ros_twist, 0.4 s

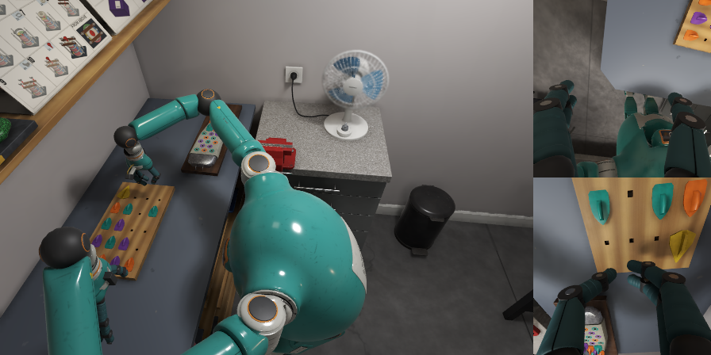R 495 -355 102, -1 -11 -99, 98 -18 1, 14, tips 0 -16 145, 12 15 146, -12 15 147. L 400 189 282, 0 0 -100, 0 -100 0, 126, tips 0 75 145, 12 -74 147, -12 -74 147. Base. Camera 53 495 1002, 0 -69 -73, -100 2 -2

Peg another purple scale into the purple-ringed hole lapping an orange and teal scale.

right_twist: {linear: {x: 0.131, y: 0.193, z: -0.002}, angular: {x: 0.00, y: 0.01, z: 0.02}}
right_gripper: {position: 0.014}
right_thumb: {thumb_x: 0.000, thumb_y: 0.000, thumb_z: 0.000}
right_index: {index_x: 0.000, index_y: 0.000, index_z: 0.000}
right_middle: {middle_x: 0.000, middle_y: 0.000, middle_z: 0.000}
left_twist: {linear: {x: 0.000, y: 0.000, z: 0.000}, angular: {x: 0.00, y: 0.00, z: 0.00}}
left_gripper: {position: 0.126}
left_thumb: {thumb_x: 0.000, thumb_y: 0.000, thumb_z: 0.000}
left_index: {index_x: 0.000, index_y: 0.000, index_z: 0.000}
left_middle: {middle_x: 0.000, middle_y: 0.000, middle_z: 0.000}
cmd_vel: {linear: {x: 0.000, y: 0.000}, angular: {z: 0.000}}
